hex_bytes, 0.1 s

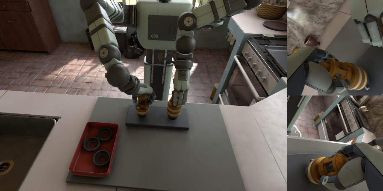R 0 499 492, 0 100 0, 83 0 56, 38, tips 12 15 104, 18 66 106, 3 64 105, -11 62 102. L 130 472 485, 0 100 0, 10 0 100, 39, tips 13 -15 104, 17 -68 105, 3 -66 105, -11 -63 102. Base. Camera 610, 1 69 73, 100 -1 0

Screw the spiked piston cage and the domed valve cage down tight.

8057FC8018037F27F093F8007EC8008017E880180D8278008007DD80180A8098017F97FC7D28B67F582380080081B8008007E0801800800800800800800
